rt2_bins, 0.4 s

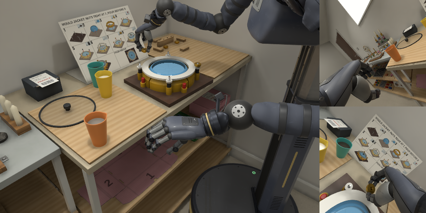R 535 -245 950, 0 0 -100, 91 -42 0, 22, tips 15 26 124, 24 63 125, 6 63 125, -10 43 56, -22 41 51. L 374 354 916, 50 7 -87, -86 -11 -50, 44, tips 15 -18 124, 21 -76 125, 4 -77 125, -12 -77 121, -27 -78 109. Base. Camera 302 863 1396, 12 -82 -56, -99 -14 -1

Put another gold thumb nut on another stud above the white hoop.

0 136 168 115 128 127 135 236 128 129 128 128 128 128 128 129 129 128 128 128 128 128 128 128 128 128 128 128 128 139 128 128 128 128 128 128 128 128 128 128 128 128 128 128 128 128 128 128
